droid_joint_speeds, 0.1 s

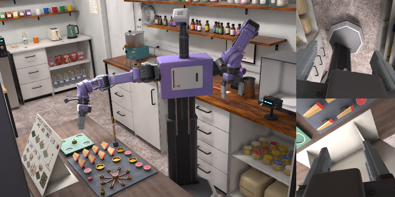R joints 125 107 70 99 -74 -108 -76, 394 -649 245, 24 -22 -95, 96 21 19, 58. L joints 166 28 29 113 -9 -84 77, 424 183 357, 0 0 -100, 25 -97 0, 94. Torso joints 830. Base. Camera 1908 -370 987, -92 6 -38, 9 99 -7

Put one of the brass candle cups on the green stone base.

[-0.22, -0.16, -0.25, 0.35, 0.02, 0.20, 0.98, 0.38, 0.00, 0.00, 0.00, 0.00, 0.00, 0.00, 0.00, 0.00, 0.000, 0.000, 0.000, 0.00]
